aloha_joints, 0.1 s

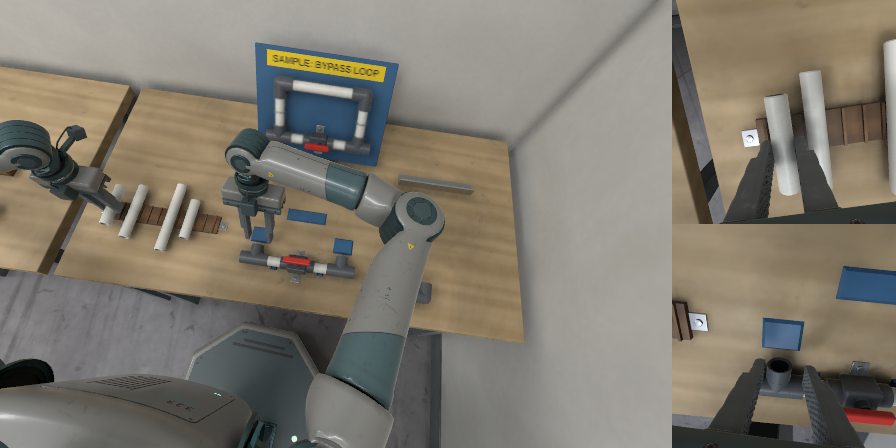R joints 78 17 -83 103 -82 98 -94, 464 -3 56, -32 -1 -95, 3 -100 0, 44. L joints 95 72 -103 126 -94 82 -121, 455 389 50, 0 0 -100, 8 -100 0, 24. Torso joints 657. Base. Camera 232 -206 819, 37 2 -93, 21 -98 6
[1.657, 1.262, -1.801, 2.207, -1.640, 1.436, -2.116, 0.19, 1.367, 0.296, -1.441, 1.803, -1.424, 1.714, -1.642, 0.35, 0.657, 0.000, 0.000, 0.000]

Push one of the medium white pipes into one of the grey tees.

[1.701, 1.186, -1.786, 2.231, -1.592, 1.466, -2.024, 0.00, 1.387, 0.354, -1.414, 1.809, -1.421, 1.689, -1.499, 0.35, 0.657, 0.000, 0.000, 0.000]
